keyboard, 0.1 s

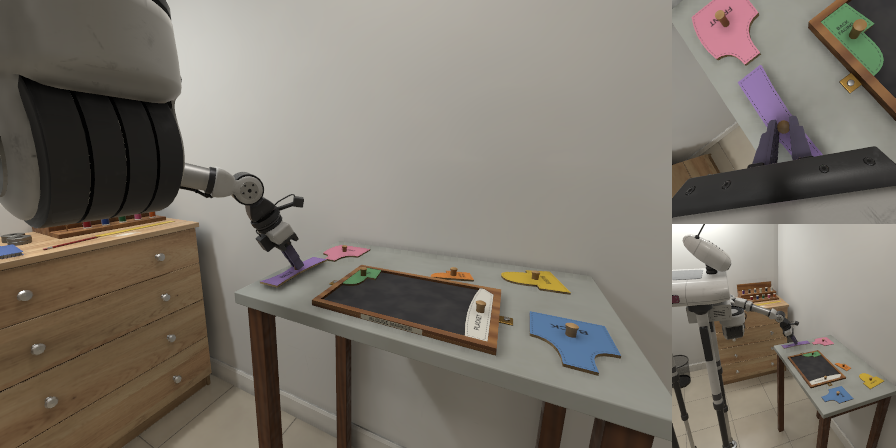R -103 250 714, 41 86 29, 57 0 -82, 16. Base. Camera 282, 0 21 98, 100 1 0

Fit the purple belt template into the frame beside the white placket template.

> d7 r9 s4 x16
